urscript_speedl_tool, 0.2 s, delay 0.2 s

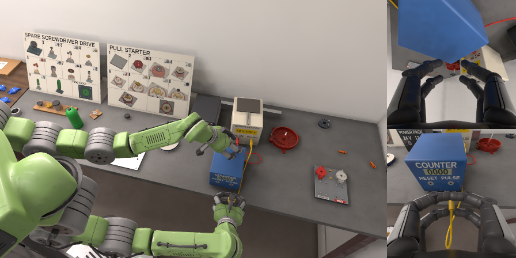R 118 926 402, 18 55 81, 98 0 -21, 0, tips 19 -6 129, 18 4 129, -18 11 131, -18 -11 132. L 134 827 565, 59 77 25, -40 0 92, 34, tips 18 25 146, 18 -25 146, -18 -25 146, -18 25 146. Base. Camera 981, -1 79 62, 100 2 0

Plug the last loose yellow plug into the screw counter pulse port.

speedl(in_tool([0.000, 0.000, 0.000, 0.00, 0.00, 0.00]), a=5) # right
rq_move(255) # right
set_thumb([0.000, 0.000, 0.000]) # right
set_index([0.000, 0.000, 0.000]) # right
set_middle([0.000, 0.000, 0.000]) # right
set_ring([0.000, 0.000, 0.000]) # right
speedl(in_tool([0.000, 0.000, 0.000, 0.00, 0.00, 0.00]), a=5) # left
rq_move(186) # left
set_thumb([0.000, 0.000, 0.000]) # left
set_index([0.000, 0.000, 0.000]) # left
set_middle([0.000, 0.000, 0.000]) # left
set_ring([0.000, 0.000, 0.000]) # left
set_base([0.000, 0.000, 0.00])
